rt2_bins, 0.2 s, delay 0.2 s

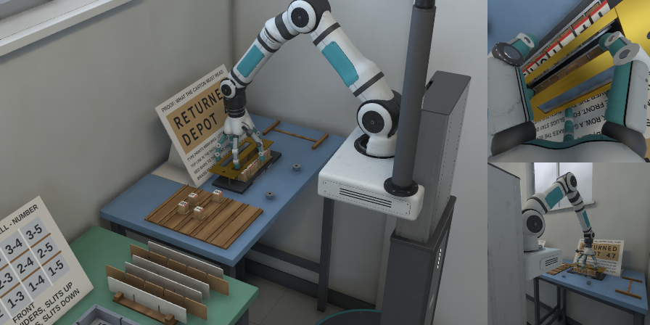R 557 -71 61, -12 0 -99, 99 -3 -12, 146, tips 0 -78 147, 74 -24 147, 49 67 147, -48 67 147, -74 -24 147. Base. Camera -392 1678 1220, 41 -76 -51, -88 -47 -1

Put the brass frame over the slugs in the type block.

0 124 128 128 128 128 128 27 128 128 128 128 128 128 128 127 128 129 127 128 128 128 128 128 128 128
